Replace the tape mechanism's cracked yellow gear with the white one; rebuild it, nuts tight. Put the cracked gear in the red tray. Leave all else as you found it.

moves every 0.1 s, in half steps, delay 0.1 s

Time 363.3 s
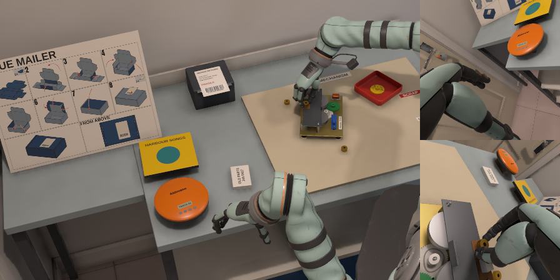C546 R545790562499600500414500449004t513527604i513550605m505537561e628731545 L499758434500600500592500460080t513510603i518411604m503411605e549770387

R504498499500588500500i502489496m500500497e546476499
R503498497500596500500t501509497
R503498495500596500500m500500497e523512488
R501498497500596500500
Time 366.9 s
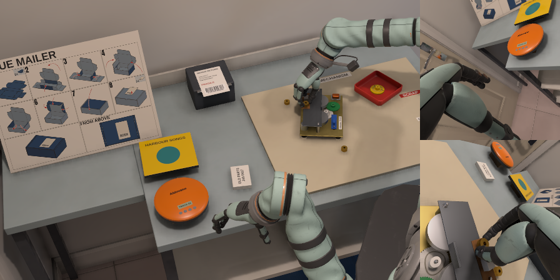C546 R545790562500600500409500458003t513528604i514551605m505537560e630727546 L499758434500600500592500460080t513510603i518411604m503411605e550770388

R503498497500592500500t501508498i501490497m500500497
R503498495501592502500i501489496
R501498496501594502500t500509497i501488496m500500497e514544478
R500496500501592502500t501508497i501489496
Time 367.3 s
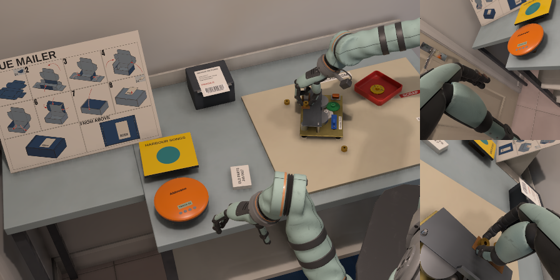C546 R545790562500600500403501524003t513529604i513552605m505537557e637723545 L499758434500600500592500460080t513510603i518411604m503411605e549770387

R501496502503574501500t501509497m500500498
R501496502503550501500t501507498i501491497m500500498
R503496501500524500500t500509497i501491497
R503496501500508500500t500508498i501492498m500501498
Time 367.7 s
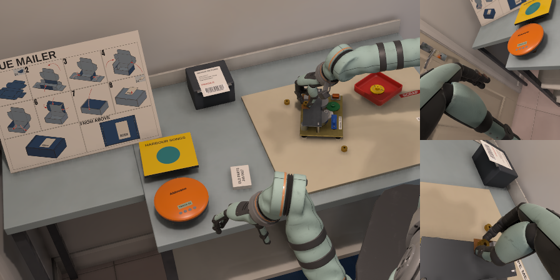C546 R545790562499600500429499571003t514528604i513551605m506537554e636735540 L499758434500600500592500460080t513510603i518411604m503411605e549770387

Rt500510497i502491497
hold
R501496497500500500500
hold
hold
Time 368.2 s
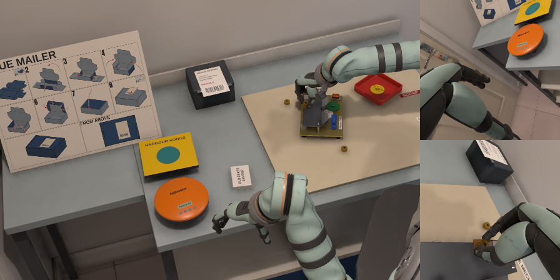C546 R545790562499600500432499573004t514528604i514550605m506538552e635736540 L499758434500600500592500460080t513510603i518411604m503411605e549770387

hold
R501496497
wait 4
R504496499500496500500t500505499i500496499
R504496501502486499500t500499500i500501500
R504498499502454499500
R505498496499422498500t500498500i500501500
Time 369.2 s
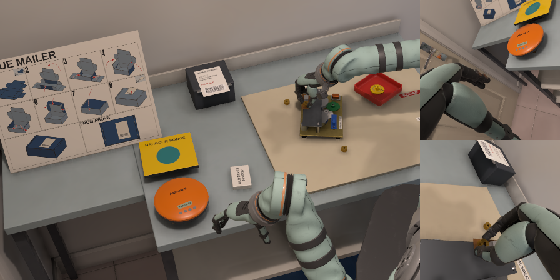C546 R545790562499600500429499570005t514527605i514552605m506538552e636735540 L499758434500600500592500460080t513510603i518411604m503411605e549770387

R505498496499410498500t500498500i500501500
R502496499500410500500e485440526
R501494502501410502500
R500494500501406502500
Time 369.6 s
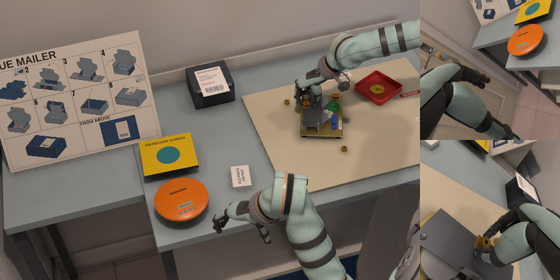C546 R546790562501600500401501515009t514525605i514555606m506538552e636721546 L499758434500600500592500460080t513510603i518411604m503411605e549770387

R499494496501404502500i501498499
R498494494499408503500
R499494496498440501500
R499496496500478500500
